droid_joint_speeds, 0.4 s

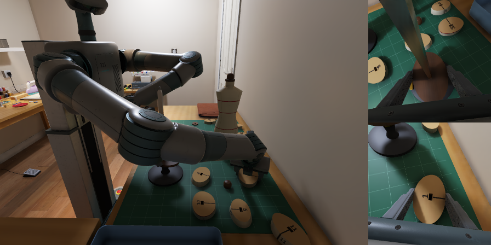R joints 75 34 -98 71 -71 44 -48, 743 -139 19, 17 53 -83, 95 -30 0, 77. L joints 91 -15 -117 125 -132 90 134, 390 -151 91, 53 -15 -83, -26 -96 1, 89. Torso joints 699. Base. Camera 563 -780 528, -13 91 -40, 99 13 -2

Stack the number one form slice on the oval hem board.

[0.08, 0.03, -0.02, 0.09, -0.01, 0.03, 0.08, 0.47, 0.00, 0.00, 0.00, 0.00, 0.00, 0.00, 0.00, 0.11, 0.000, 0.000, 0.000, 0.000]
